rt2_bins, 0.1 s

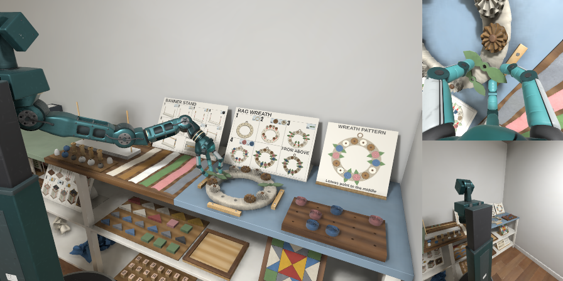R 342 -629 919, -7 -26 -96, 25 93 -27, 45, tips 0 -47 153, 22 13 155, -18 10 154. Base. Camera -779 -886 1535, 90 21 -38, 22 -97 0

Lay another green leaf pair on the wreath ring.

0 128 128 124 128 128 128 203 128 128 128 128 128 128 128 128 128 128 128 128
